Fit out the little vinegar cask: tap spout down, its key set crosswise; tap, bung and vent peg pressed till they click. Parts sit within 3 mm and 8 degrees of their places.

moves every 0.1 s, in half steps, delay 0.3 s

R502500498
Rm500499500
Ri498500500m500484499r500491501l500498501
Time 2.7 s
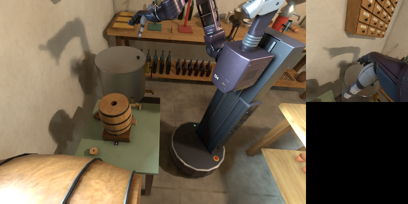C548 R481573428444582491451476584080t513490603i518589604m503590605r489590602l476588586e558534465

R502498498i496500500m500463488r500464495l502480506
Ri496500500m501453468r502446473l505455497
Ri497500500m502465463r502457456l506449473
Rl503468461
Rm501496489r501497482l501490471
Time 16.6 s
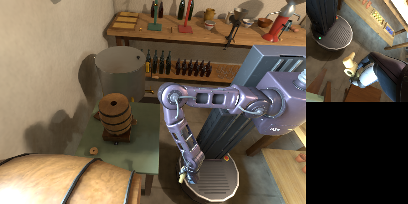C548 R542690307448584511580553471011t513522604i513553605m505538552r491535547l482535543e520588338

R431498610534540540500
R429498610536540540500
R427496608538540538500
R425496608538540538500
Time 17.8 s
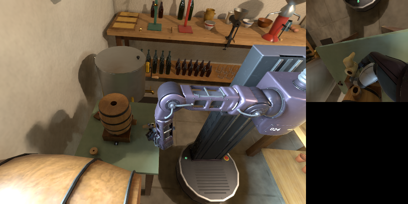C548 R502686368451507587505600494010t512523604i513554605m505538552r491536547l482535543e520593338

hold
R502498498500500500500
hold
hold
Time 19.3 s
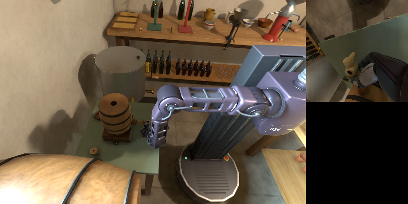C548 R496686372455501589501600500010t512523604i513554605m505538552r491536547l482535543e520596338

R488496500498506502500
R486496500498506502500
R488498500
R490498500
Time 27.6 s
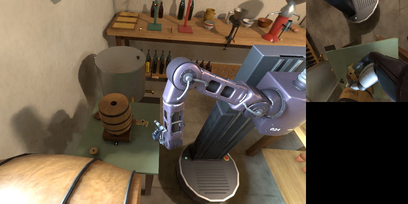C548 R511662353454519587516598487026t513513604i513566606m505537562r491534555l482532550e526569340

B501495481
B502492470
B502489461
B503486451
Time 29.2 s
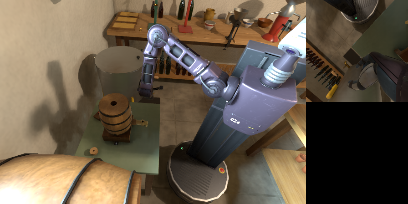C548 R506662428513519597506598480026t513513604i513566606m505537562r491534555l482532550e511569409

B503482436
B503484443
B503487451
B502489461
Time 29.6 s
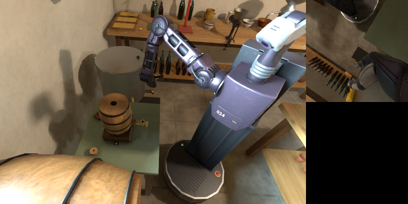C548 R515662453533519592502598479026t513513604i513566606m505537562r491534555l482532550e516569433

B502491470
B501494480
B501498490
hold
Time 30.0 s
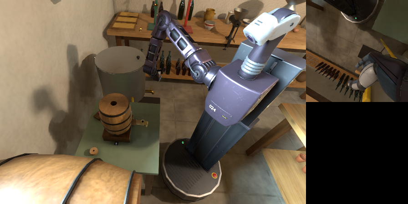C548 R522662465543519588499598479026t513513604i513566606m505537562r491534555l482532550e520569444

hold
hold
hold
hold
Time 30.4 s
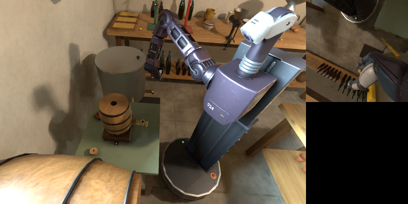C548 R524662467546519587499598479026t513513604i513566606m505537562r491534555l482532550e522569448

hold
hold
R484510492496496510500t500493500i500507500
R464522486492494522500
R440538478488490538500
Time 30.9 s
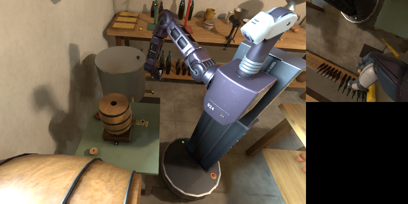C548 R524662467546519587499598479026t513513604i513566606m505537562r491534555l482532550e522569448

R426546474486486548500t500498500
R414552465480482554500
R410552459476480554500
R408550453472480552500
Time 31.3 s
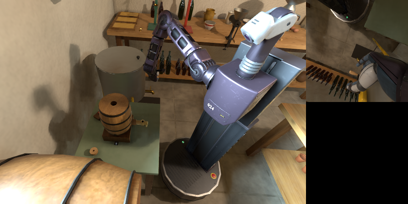C548 R514669464534534588479594472036t512506604i513573606m505537562r491534555l482532550e522571449

R406548449470480552500
R408544447466478550500
R408538443462474546500
R410530441458470540500
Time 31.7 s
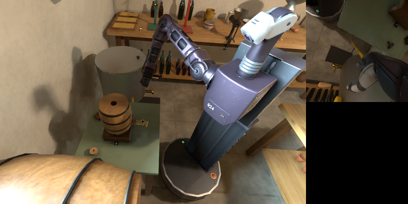C548 R497678457511554583457578455036t512506604i513573606m505537562r491534555l482532550e523575451

R410522439454468534500
R412512439452466524500
R410500441450464516500
R406488447450470504500
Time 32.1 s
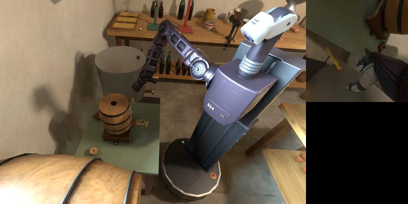C548 R476687444476575562448545427036t512506604i513573606m505537562r491534555l482532550e524585455

R402480451450476494500
R408502453454488484500
R422538456458500474500
R450558468468510470500
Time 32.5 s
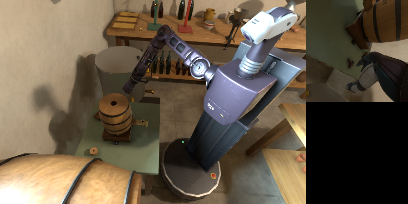C548 R460686434463587533462518409036t512506604i513573606m505537562r491534555l482532550e522590455

R476556484480514472500
R492532488490510484500e490556482
R500514492e494522490
Re496500496
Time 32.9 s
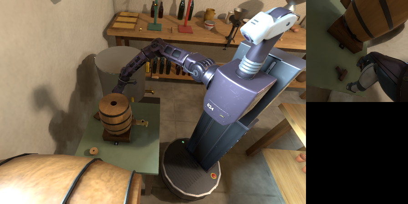C548 R447695426481598508462500408036t512506604i513573606m505537562r491534555l482532550e514611448

hold
hold
hold
R500518500500500502500
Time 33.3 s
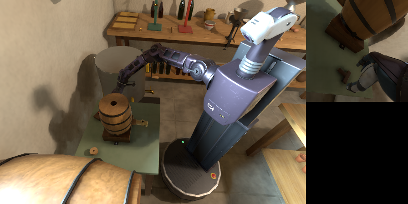C548 R447697425485599507460500408036t512506604i513573606m505537562r491534555l482532550e513613447

R498536502500498502500
R496542502
R496534502500500502500t500506500i500497500
R498528500
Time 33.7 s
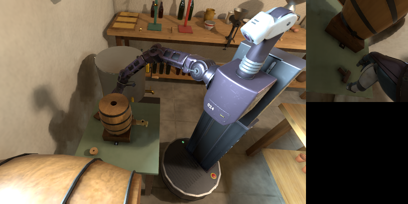C548 R447701425484598506460500408036t512506604i513573606m505537562r491534555l482532550e512616446

R498524500i500497500
R500514498t500504500i500496500
Rt500503500i500496500
Rt500504500i500496500
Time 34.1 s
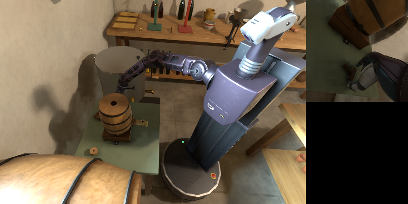C548 R446706426483598506460499408030t513511604i513570606m505537562r491534555l482532550e512621444

Rt500504500i500495500
Rt500504500i500495500
Rt500499500i500499500
R500500498t500504499i500495499m500500499r500500499
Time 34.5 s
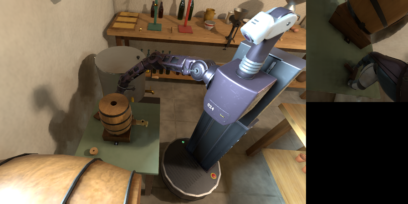C548 R446707426483598506460499408025t512514604i513566606m505537562r491534555l482532550e512623443

Rt501506499i501494499m500500497r500500498l501501498
Rt501508499i501493499r500500497
R502490498m500500497
R504472498500498502500t500507499m500500497r500500498l500500498
R508464498500494508500r500500498
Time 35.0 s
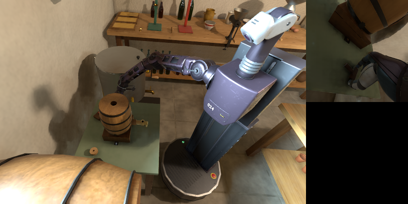C548 R446708426483598506460499408023t512514604i513563605m505537560r492534554l482533548e512623443

R514468498500488518500m500500498l500500498
R522478496500482528500
R530482496500478540500r500501499l500501499
R536482494500476544500
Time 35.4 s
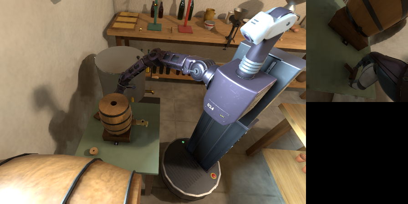C548 R446703426480598506463498407022t512515604i513563605m505537557r492534551l482533546e513619445

R540484492500476544500
R542484490502478542500
R550482486502480544500
R558476484504482550500
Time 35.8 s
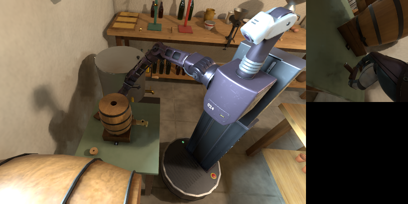C548 R451699425455589501479490403022t512515604i513563605m505537556r492534550l482534545e516612450

R570468476506484554500
R584458467508484556500
R592448451508486552500t501506499i500494499r500501499
R588440435508490546500
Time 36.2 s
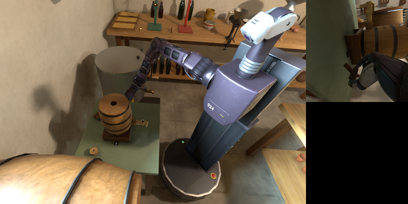C548 R460695422430571494495487401022t512515604i513563605m505537556r492534550l482534545e514604450

R579436418506494540500
R565438406502498536500
R557442396500502540500
R551450388500506546500
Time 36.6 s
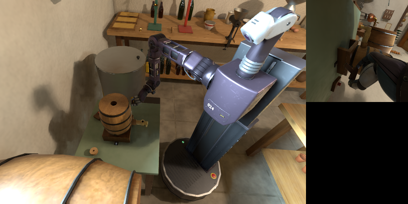C548 R477684411411545491507493400023t513515604i512563605m505537556r492535549l482534545e511598447

R549460388502510552500
R543470394504512556500e608656535
R535478406504512552500e608658511
R526486422504510546500
